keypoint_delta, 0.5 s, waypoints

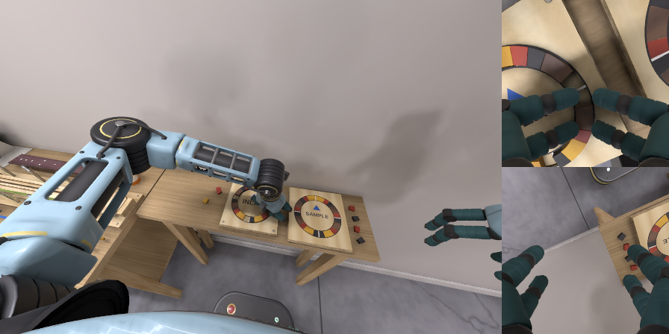R 407 339 95, 0 100 0, -82 -1 57, 84, tips 19 -50 131, 19 51 131, -19 51 131, -19 -51 131. L 69 522 275, 12 98 16, 78 0 -63, 10, tips 19 13 109, 19 -13 109, -19 -14 109, -19 14 109. Base. Camera 547, 0 75 66, 100 0 0

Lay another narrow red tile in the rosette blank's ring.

R494514509460500526545500481t500525479i500476480m500476480r500524480 L439408492503500498496500503t500501500i500498500m500499500r500501500 B500500500
